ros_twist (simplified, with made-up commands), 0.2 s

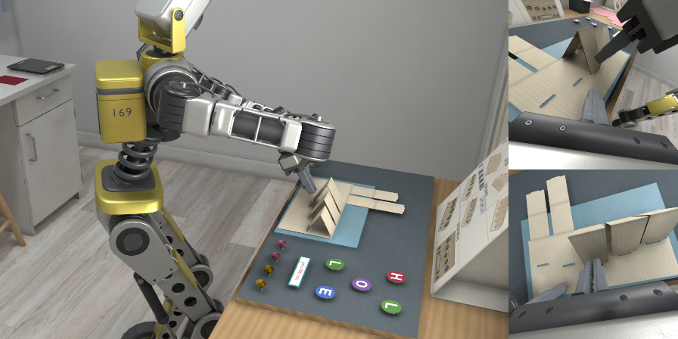R 416 -115 70, 42 -27 -87, -55 -84 0, 4. L 433 -31 40, -14 -88 -45, -99 16 0, 0. Base. Camera -120 -1441 817, 24 86 -44, 97 -26 3

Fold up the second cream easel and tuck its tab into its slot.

right_twist: {linear: {x: 0.109, y: 0.105, z: 0.060}, angular: {x: 0.13, y: 0.18, z: 0.00}}
right_gripper: {position: 0.007}
left_twist: {linear: {x: 0.043, y: 0.069, z: 0.067}, angular: {x: 0.01, y: 0.00, z: -0.22}}
left_gripper: {position: 0.000}
cmd_vel: {linear: {x: 0.000, y: 0.000}, angular: {z: 0.00}}
